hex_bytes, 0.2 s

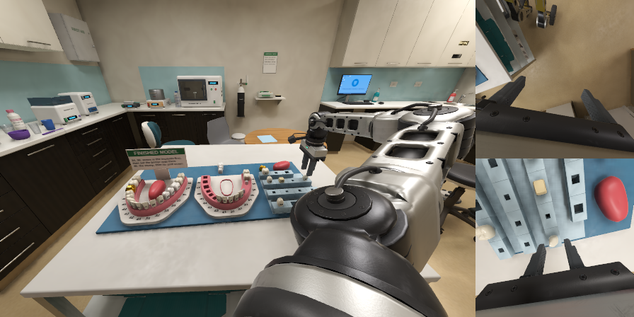R 288 351 561, 0 100 5, -11 -5 99, 36. L -444 47 -166, 0 100 0, -53 0 -85, 110. Base. Head -58 28. Camera 1287, 0 47 88, 100 0 0

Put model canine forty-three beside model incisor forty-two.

8007FF816800800800AB2800800800800800800000800800800800800
